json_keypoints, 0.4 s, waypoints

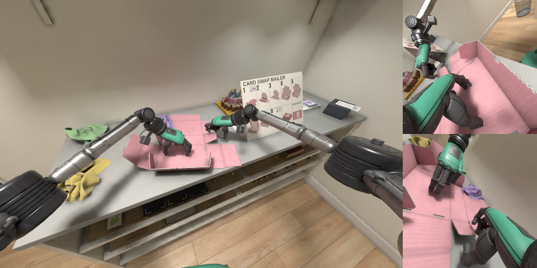R 656 -134 29, 12 19 -97, 48 85 23, 30, tips 15 16 107, 16 78 108, 6 44 74, -10 40 66, -21 39 60. L 561 55 19, 2 4 -100, 1 100 4, 79, tips 15 0 125, 24 -93 125, 6 -94 125, -10 -41 66, -22 -39 60. Base. Head -6 33. Camera 146 -8 489, 75 -9 -66, -10 -99 1
{"right": {"points": [640.8, -157.0, 145.9, 643.7, -155.4, 23.3, 667.5, -112.9, 34.7], "thumb": [15.3, 15.7, 106.9], "index": [16.1, 78.0, 107.7], "middle": [6.0, 43.5, 74.2], "ring": [-9.8, 40.2, 66.3], "little": [-21.4, 39.1, 60.1]}, "left": {"points": [557.7, 49.4, 138.9, 561.1, 104.0, 21.3, 560.1, 5.5, 16.9], "thumb": [15.2, -0.1, 124.7], "index": [23.9, -93.1, 125.2], "middle": [6.3, -94.3, 125.0], "ring": [-9.8, -40.6, 66.2], "little": [-21.5, -39.0, 59.9]}, "base": [0.0, 0.0, 0.000], "head": [-0.102, 0.579]}

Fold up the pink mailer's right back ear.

{"right": {"points": [642.3, -135.5, 130.7, 644.2, -134.3, 8.1, 666.9, -91.4, 19.0], "thumb": [16.0, 15.8, 106.4], "index": [15.8, 77.9, 107.7], "middle": [6.0, 43.5, 74.3], "ring": [-9.9, 40.9, 66.2], "little": [-21.0, 39.8, 59.7]}, "left": {"points": [559.0, 45.3, 122.3, 560.3, 108.4, 7.6, 559.2, 3.9, -1.9], "thumb": [15.3, 0.1, 124.7], "index": [24.6, -92.9, 125.4], "middle": [5.3, -106.3, 127.0], "ring": [-9.8, -40.4, 65.7], "little": [-21.2, -39.7, 59.5]}, "head": [-0.099, 0.579]}
